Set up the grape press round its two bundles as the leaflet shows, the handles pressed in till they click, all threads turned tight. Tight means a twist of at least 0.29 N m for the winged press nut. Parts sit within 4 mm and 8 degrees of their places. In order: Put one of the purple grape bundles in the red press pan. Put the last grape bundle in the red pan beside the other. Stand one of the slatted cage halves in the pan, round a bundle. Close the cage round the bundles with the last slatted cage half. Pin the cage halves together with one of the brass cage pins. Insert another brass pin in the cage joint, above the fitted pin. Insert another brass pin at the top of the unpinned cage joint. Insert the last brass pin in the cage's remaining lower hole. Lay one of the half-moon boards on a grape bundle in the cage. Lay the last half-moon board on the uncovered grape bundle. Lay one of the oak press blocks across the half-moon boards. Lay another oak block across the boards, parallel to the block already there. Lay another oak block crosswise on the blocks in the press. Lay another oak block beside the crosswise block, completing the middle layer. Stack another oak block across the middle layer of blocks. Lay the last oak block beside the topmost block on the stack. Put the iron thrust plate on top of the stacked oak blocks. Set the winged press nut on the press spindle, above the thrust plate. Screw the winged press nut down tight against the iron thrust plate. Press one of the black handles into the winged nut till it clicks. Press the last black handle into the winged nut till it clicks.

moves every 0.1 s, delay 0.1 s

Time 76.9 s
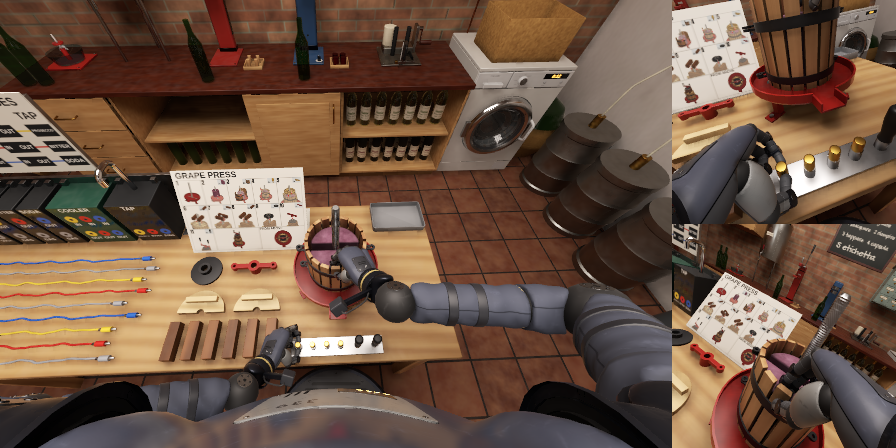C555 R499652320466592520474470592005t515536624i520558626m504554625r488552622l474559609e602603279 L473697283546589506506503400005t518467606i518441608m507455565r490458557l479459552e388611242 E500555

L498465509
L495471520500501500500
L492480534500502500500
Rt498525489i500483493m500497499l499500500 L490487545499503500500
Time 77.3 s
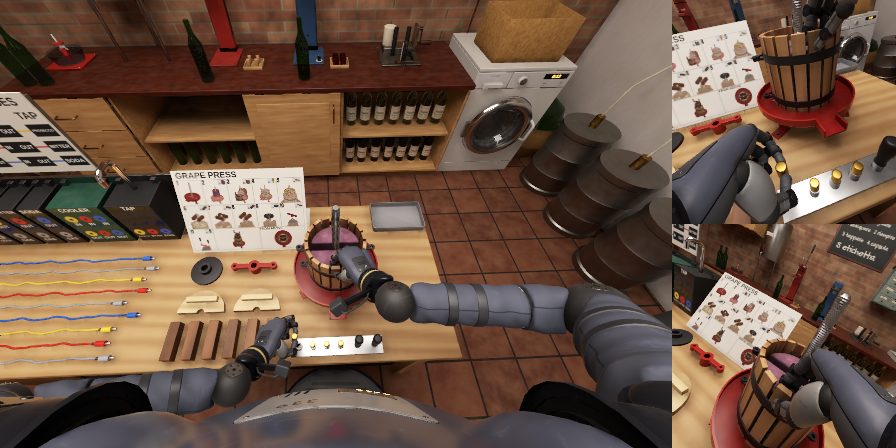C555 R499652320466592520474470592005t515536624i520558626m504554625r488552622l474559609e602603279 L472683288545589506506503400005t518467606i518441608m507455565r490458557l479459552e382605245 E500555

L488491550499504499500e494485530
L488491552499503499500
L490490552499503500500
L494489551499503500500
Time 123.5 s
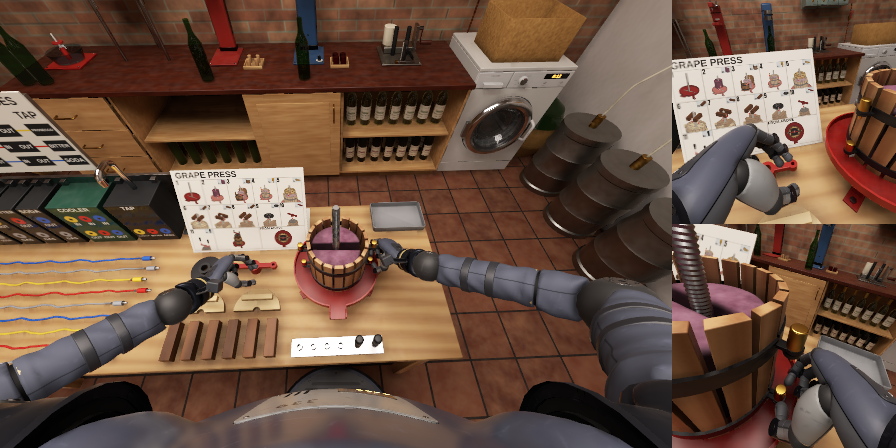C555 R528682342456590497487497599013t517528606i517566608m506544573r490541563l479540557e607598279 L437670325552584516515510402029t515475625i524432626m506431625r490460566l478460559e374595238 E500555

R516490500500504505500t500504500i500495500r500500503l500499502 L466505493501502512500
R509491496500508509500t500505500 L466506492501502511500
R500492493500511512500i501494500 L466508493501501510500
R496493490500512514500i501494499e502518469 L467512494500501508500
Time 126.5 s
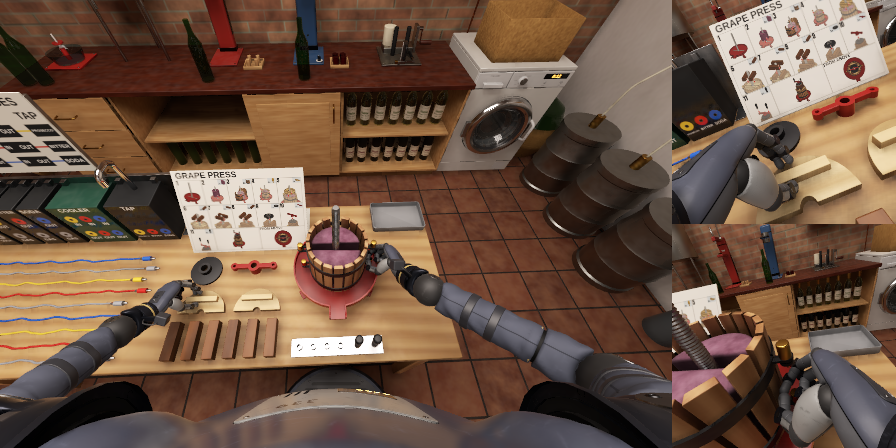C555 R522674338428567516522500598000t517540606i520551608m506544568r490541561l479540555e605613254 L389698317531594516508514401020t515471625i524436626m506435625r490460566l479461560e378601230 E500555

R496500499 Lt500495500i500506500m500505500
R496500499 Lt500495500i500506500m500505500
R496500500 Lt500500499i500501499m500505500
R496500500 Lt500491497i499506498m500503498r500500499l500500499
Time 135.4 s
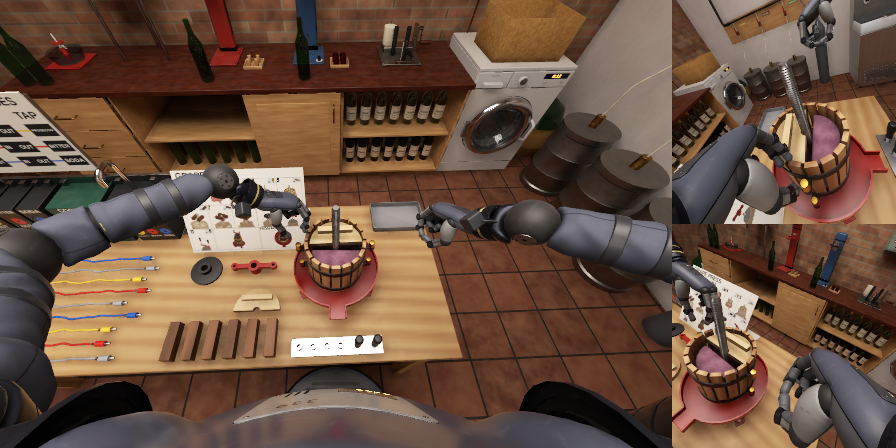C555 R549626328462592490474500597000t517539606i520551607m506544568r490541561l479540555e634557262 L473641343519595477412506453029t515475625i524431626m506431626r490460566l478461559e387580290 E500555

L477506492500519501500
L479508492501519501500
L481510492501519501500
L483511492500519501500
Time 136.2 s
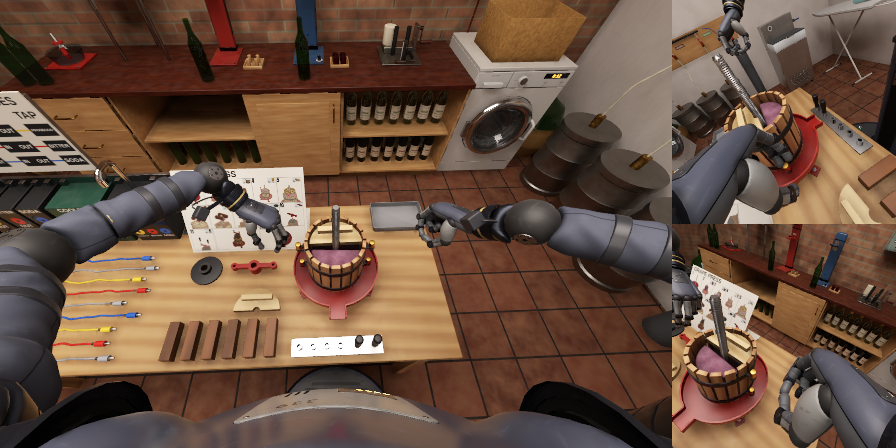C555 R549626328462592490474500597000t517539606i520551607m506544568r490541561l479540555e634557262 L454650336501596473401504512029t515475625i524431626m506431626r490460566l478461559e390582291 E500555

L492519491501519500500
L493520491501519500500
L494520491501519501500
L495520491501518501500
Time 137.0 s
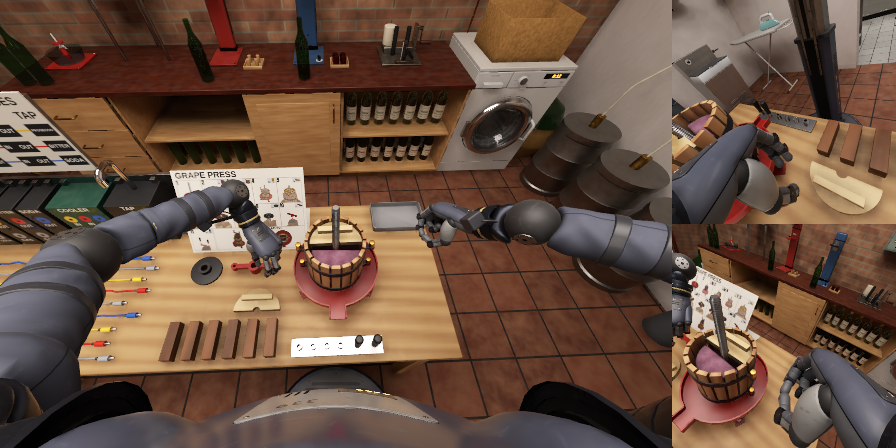C555 R549626328462592490474500597000t517539606i519551607m506544568r490541561l479540555e634557262 L447668328487597480423503564029t515475625i524431626m506431626r490460566l478461559e401589296 E500555

L495521492501519500500
L495521491501519500500
L496521492501518500500
L496521492501518500500
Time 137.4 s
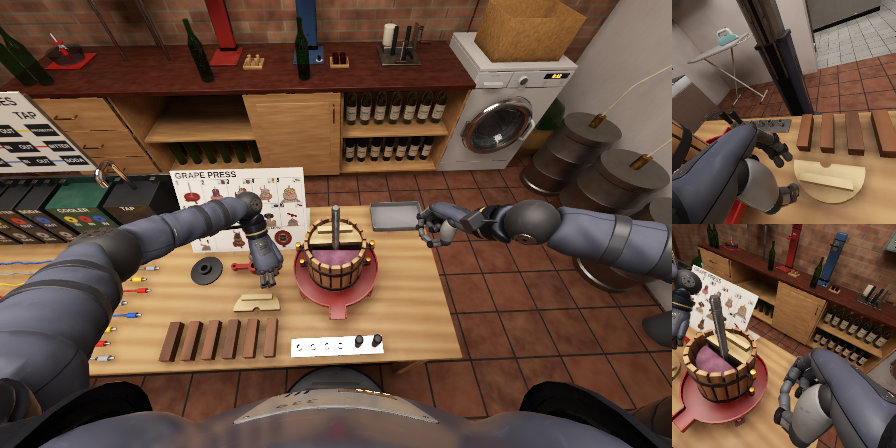C555 R549626328462592490474500597000t517539606i519551607m506544568r490541561l479540555e634557262 L445677325481597486445502583029t515475625i524431626m506431626r490460566l478461559e407592298 E500555

L497520492501519499500
L498519492501519499500
L498518493501519500500
L499518493501519500500
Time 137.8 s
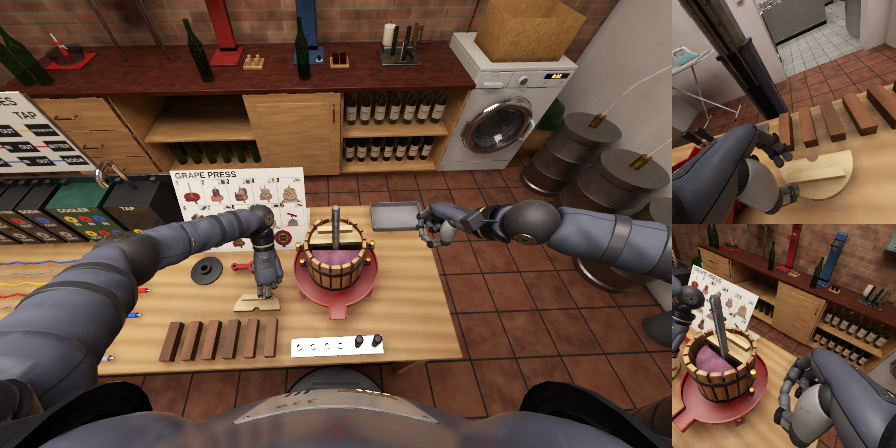C555 R549626328462592490474500597000t517539606i519551607m506544568r490541561l479540555e634557262 L444686322479598492470501595029t515475625i524431626m506431626r490460566l478461559e412595298 E500555

L499516493501517499500
Ri500498499 L500513494501515499500e508502502
L500509496500510500500
L500504499500504500500
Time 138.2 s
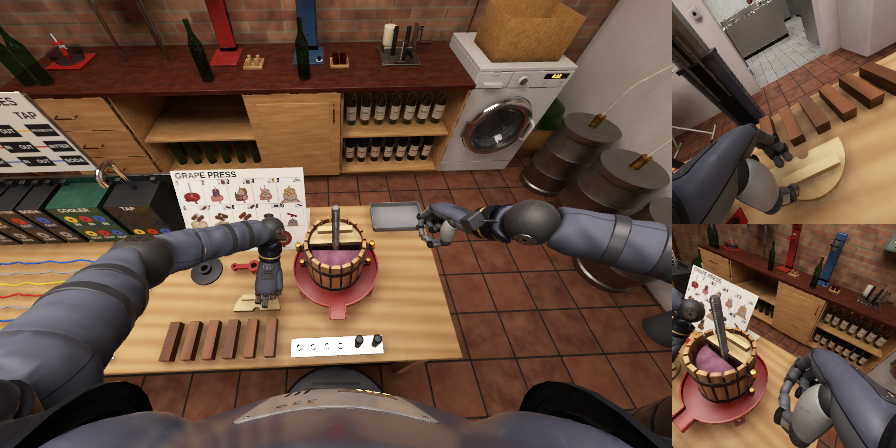C555 R549627328462592490474500597000t517539606i519551607m506544568r490541561l479540555e634558262 L443693319479598499495500600029t515475625i524431626m506431626r490460566l478461559e417598299 E500555

L500501500500501500500
hold
hold
L500506500
L502512500t500494500i500506500m500505500
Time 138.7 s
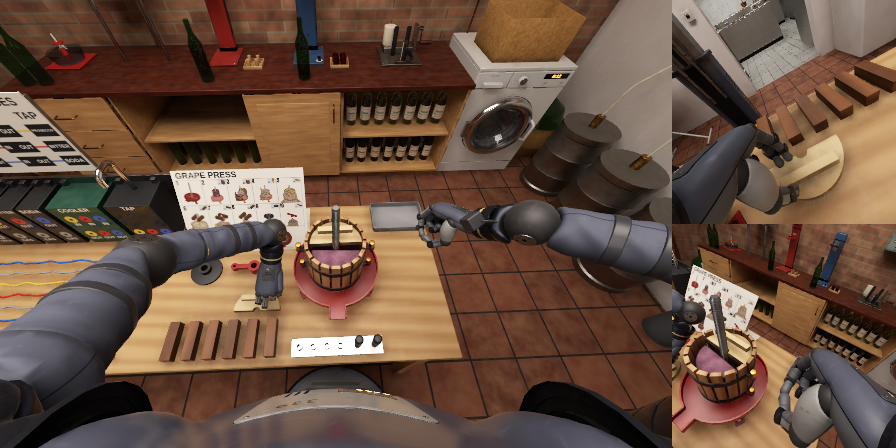C555 R549627328462592490474500597000t517539606i519551607m506544568r490541561l479540555e634558262 L443693320479598499497500600029t515475625i524431626m506431626r490460566l478461559e418598299 E500555

L502515499i500507500
L501513500t500494500i500507500m500506500
L500508500t500494500i500507500m500506500
Lt500495500i500507500m500506500
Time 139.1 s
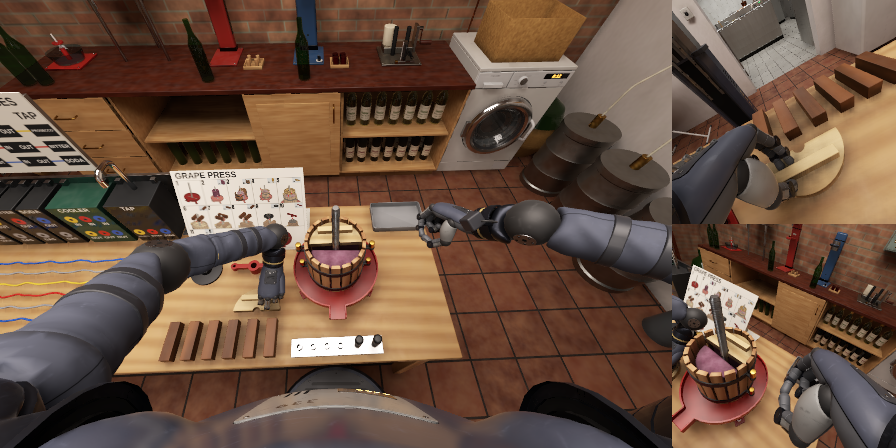C555 R549627328462592490474500597000t517539606i519551607m506544568r490541561l479540555e633558262 L444699319479598499496500600016t515469625i524438626m506437625r490460566l478461559e422601298 E500555

Lt500499499i500507499m500505500
Lt500496499i499504499m500501500
Lt501487496i499506497m500503498r500500499l501500499
Lt502479494i498508497m499505497r500500497l501500497
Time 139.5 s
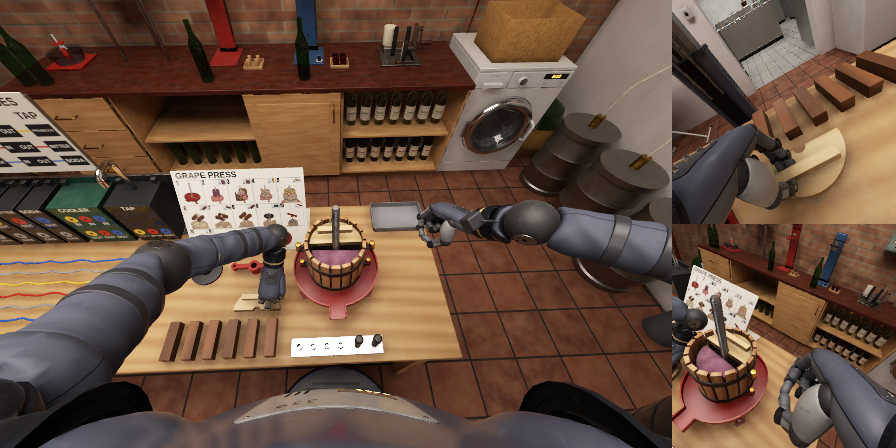C555 R549627328462592490474500597000t517539606i519551607m506544568r490541561l479540555e634558262 L444699319479598499497500600013t515470625i524442626m506441626r490460566l478461559e423602298 E500555

Lt502476492i498511496m499508496
Lr500500497l501500497
L500500500500499500500i497512495m500509496r500500497
L500494500500496500500l500500498
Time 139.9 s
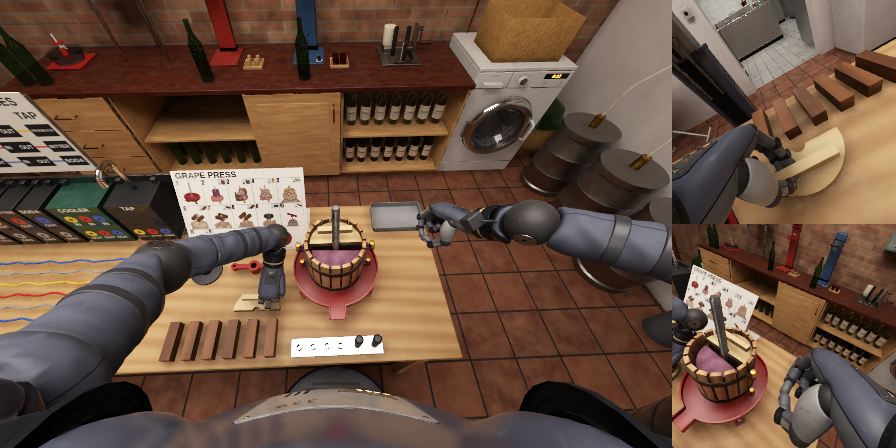C555 R549627328462592490474500597000t517539606i519551607m506544568r490541561l479540555e634558262 L444699319479598499496500600011t515467625i525441626m506441625r490460563l479461556e423602298 E500555

L500487501500493500500r500500497l500500498
L499477503500488500500
L500470503500483500500t503478492i498512496r500499497l500499498
L500468502500481501500
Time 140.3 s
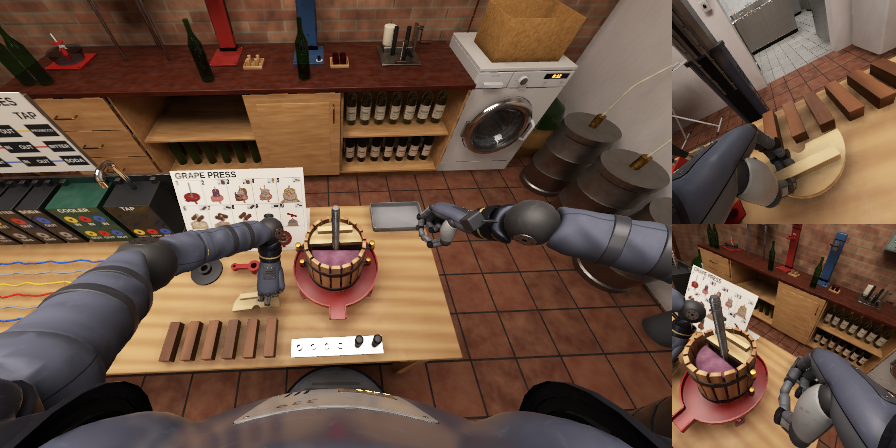C555 R549627328461592490474500597000t517539606i519551607m506544568r490541561l479540555e634557262 L444692320479598496482500598011t514467625i523441626m507441625r490460559l479461553e418599298 E500555

L501469500499482501500
L502471498499482500500r500499498l500499499e476486497
L504472497499481500500
L505474494499481500500
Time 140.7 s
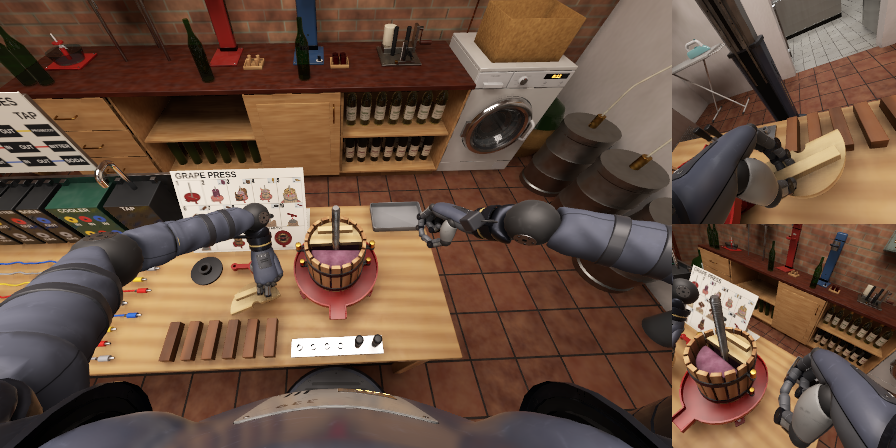C555 R549627328462592490474500597000t517539606i519551607m506544568r490541561l479540555e634558262 L445679320481598490455500589011t514467625i524441626m507441625r490459557l478459552e406593297 E500555

L505476492499481500500r499499499l500499499
L505476491499481500500
L506476491499481500500
L506477491499482500500
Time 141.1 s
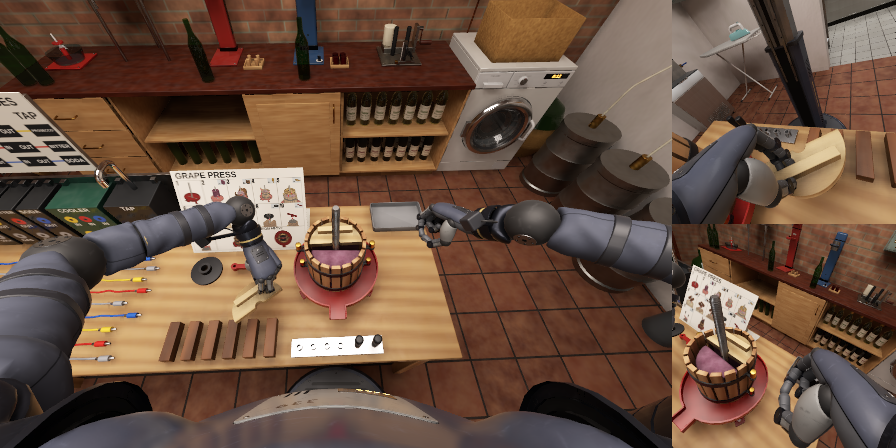C555 R549627328462592490474500597000t517539606i519551607m506544568r490541561l479540555e634558262 L447668316484597484432501573011t514467625i524441626m507441625r490458556l478458551e396589292 E500555

L506478491499482500500
L507479493500482500500e480489487
L508481494500481499500e482489488
L508483496499481499500
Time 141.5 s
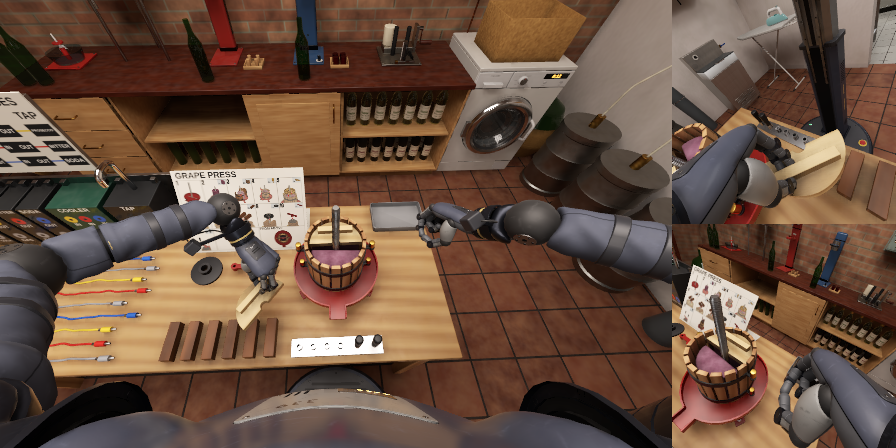C555 R549626328461592490474500597000t517539606i519551607m506544568r490541561l479540555e634557262 L450658312489597480414501551011t514467625i524441626m507441625r490458556l478458551e387585286 E500555

L508484498499482500500
L509485499499482500500
L510487500499481499500
L511488501500481499500
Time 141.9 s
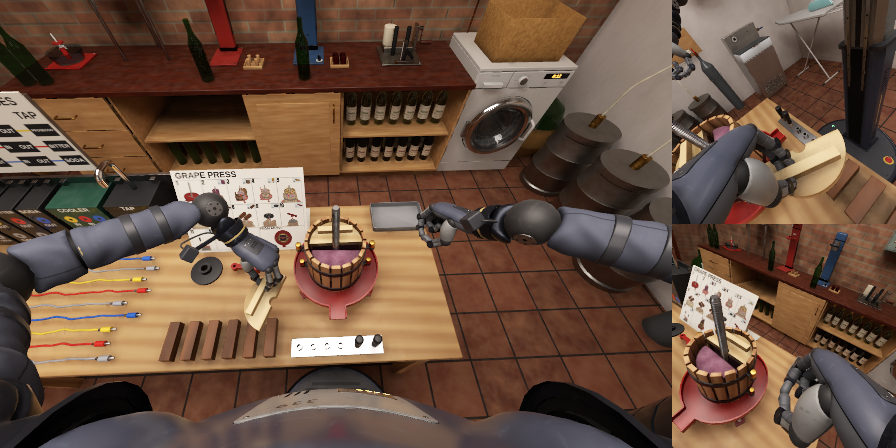C555 R549626328462592490474500597000t517539606i519551607m506544568r490541561l479540555e634557262 L455652311496597476403502525011t514467625i524441626m507441625r490458556l478458551e381581281 E500555

L511488502500482500500
L511489503499482499500
L511490504500481499500
L511491504500481499500
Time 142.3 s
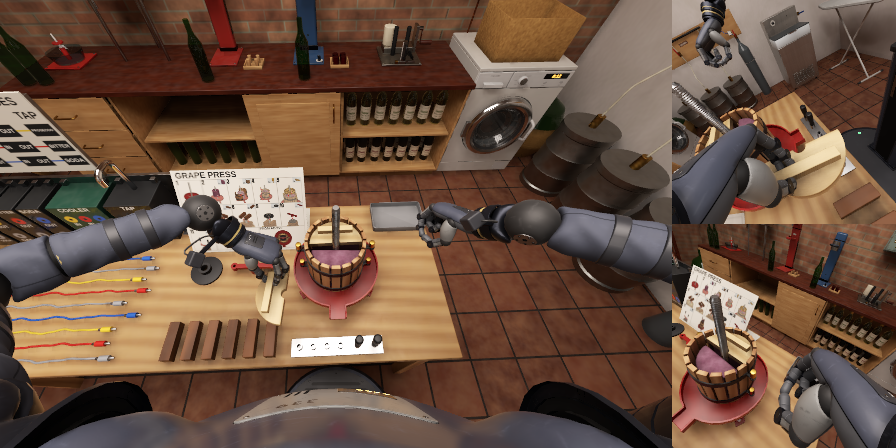C555 R549626328462592490474500597000t517539606i519551607m506544568r490541561l479540555e634557262 L460647313503597476400503497011t514467625i524441626m507441625r490458556l478458551e377579278 E500555

L511491503500482500500
L512490503499481500500t504478492r500499500e495493497
L512490504499481499500e496493498
L511490504500482499500
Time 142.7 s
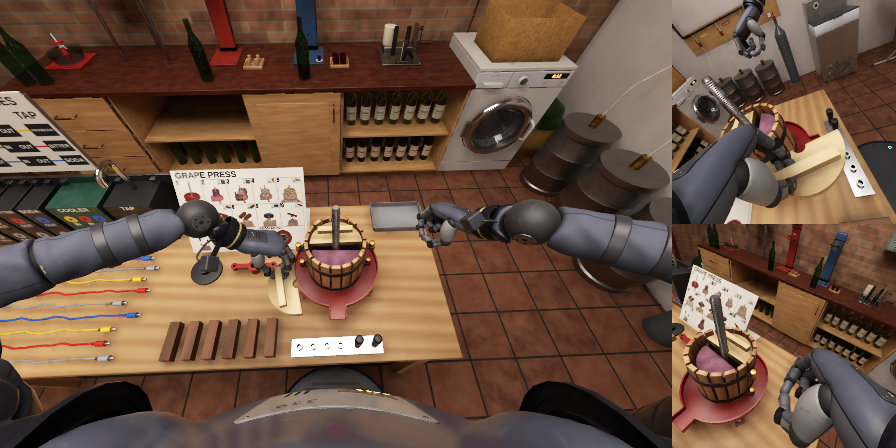C555 R549626328462592490474500597000t517539606i519551607m506544568r490541561l479540555e634557262 L465643314510597477405503469011t515467625i524441626m507441625r490457556l478458551e375577275 E500555

L512490503500482499500
L512491503500481500500
L512491503499481500500
L512490504499481499500
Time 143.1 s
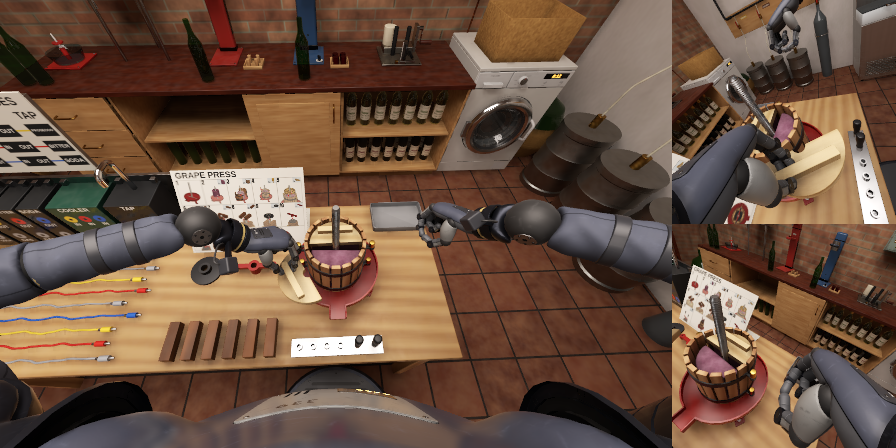C555 R549626328462592490474500597000t517539606i519551607m506544568r490541561l479540555e634557262 L470639316517597481417503444011t515467625i524441626m507441625r490457556l478458551e374576274 E500555

L513491504500481499500
L514493504500481500500
L515493506499481500500
L517494508500481499500
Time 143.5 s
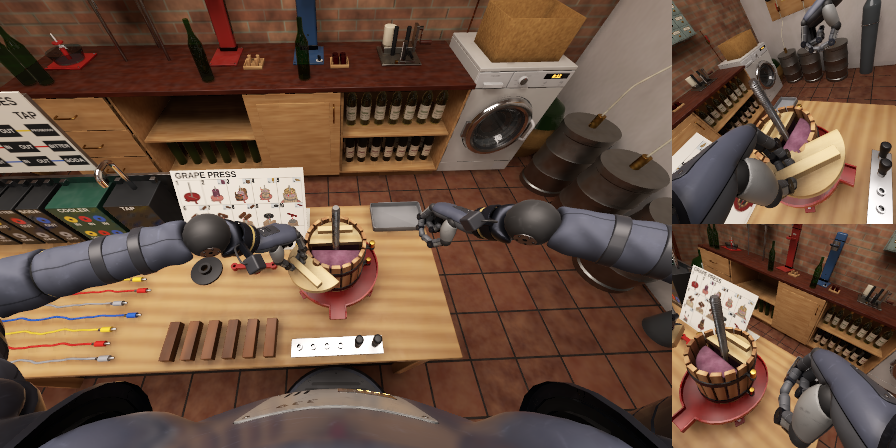C555 R549626328462592490474500597000t517539606i519551607m506544568r490541561l479540555e634557262 L476635318522597486436503423011t515467625i524441626m507441625r490457556l478458551e376580274 E500555

L519496509500481499500
L518499509500481499500
L517500509500481500500
L516502509500481500500
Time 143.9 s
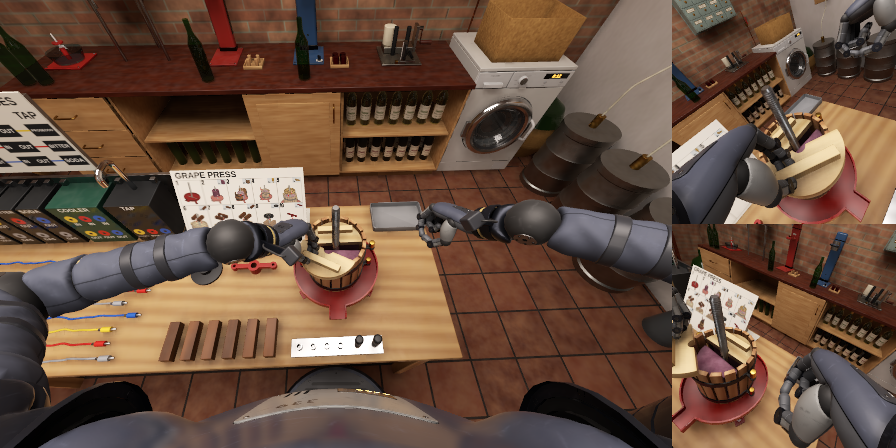C555 R549626328462592490474500597000t517539606i519551607m506544568r490541561l479540555e634557262 L484634322526596493461504408011t515467625i524441626m507441625r490457556l478458551e383590278 E500555

L514504509500482499500
L513506509501482499500
L511507509501482500500e526519506
L509507507500484500500e523515506
